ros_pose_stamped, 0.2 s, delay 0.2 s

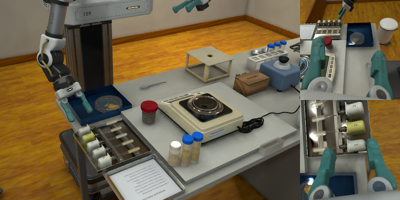R 493 -286 87, 63 19 -75, 12 -98 -15, 47. L 397 154 335, 5 -92 -38, -95 7 -30, 72. Camera 1298 -547 657, -71 46 -53, 52 85 3
right_pose: {position: {x: 0.4926, y: -0.2858, z: 0.0873}, orientation: {x: -0.936, y: -0.032, z: -0.340, w: 0.089}}
right_gripper: {position: 0.0470}
left_pose: {position: {x: 0.3968, y: 0.1537, z: 0.3353}, orientation: {x: 0.499, y: -0.663, z: 0.463, w: 0.310}}
left_gripper: {position: 0.0720}

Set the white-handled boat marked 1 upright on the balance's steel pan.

right_pose: {position: {x: 0.4950, y: -0.2852, z: 0.0608}, orientation: {x: -0.936, y: -0.032, z: -0.340, w: 0.089}}
left_pose: {position: {x: 0.3968, y: 0.1535, z: 0.3353}, orientation: {x: 0.499, y: -0.664, z: 0.463, w: 0.310}}
